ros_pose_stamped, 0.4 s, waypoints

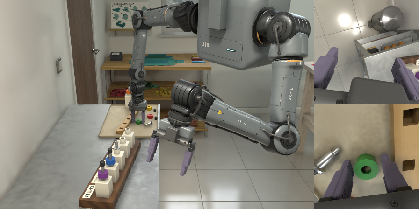R 88 -609 869, 0 -1 -100, 70 -71 0, 48. L 490 220 1142, 33 1 -94, 50 -85 17, 94. Camera 967 874 1640, -52 -77 -36, -82 57 -1
right_pose: {position: {x: 0.0881, y: -0.6092, z: 0.8688}, orientation: {x: 0.926, y: 0.379, z: -0.001, w: 0.003}}
right_gripper: {position: 0.0481}
left_pose: {position: {x: 0.4896, y: 0.2199, z: 1.1423}, orientation: {x: 0.948, y: 0.270, z: 0.163, w: 0.041}}
left_gripper: {position: 0.0940}

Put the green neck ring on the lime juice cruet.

right_pose: {position: {x: 0.0880, y: -0.6090, z: 0.8690}, orientation: {x: 0.926, y: 0.379, z: -0.001, w: 0.003}}
right_gripper: {position: 0.0000}
left_pose: {position: {x: 0.4897, y: 0.2198, z: 1.1423}, orientation: {x: 0.948, y: 0.270, z: 0.163, w: 0.041}}
